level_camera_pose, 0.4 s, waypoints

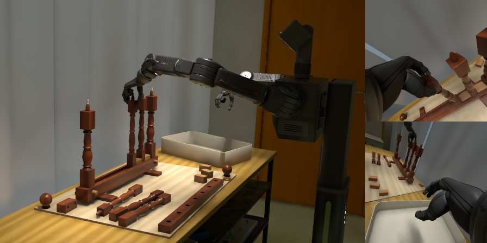R 228 384 2447, -15 92 -37, -94 -25 -22, 45, tips 13 11 105, 20 68 106, 5 68 106, -8 34 56, -18 33 50. L -196 312 2023, -4 100 8, 92 7 -39, 31, tips 13 -15 105, 20 -59 106, 5 -59 106, -8 -36 47, -19 -35 43. Base. Camera 658, 1 19 98, 100 -4 0
R557596862485592463406475478045t500500500i500500500m500500500r500500500l500500500 L451578756496600508592507461031t500500500i500500500m500500500r500500500l500500500 B500500500

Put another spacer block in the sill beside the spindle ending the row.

Rr500500499 L459565752482597514590522462055t500510500i500486499m500486499r500502504l500502504
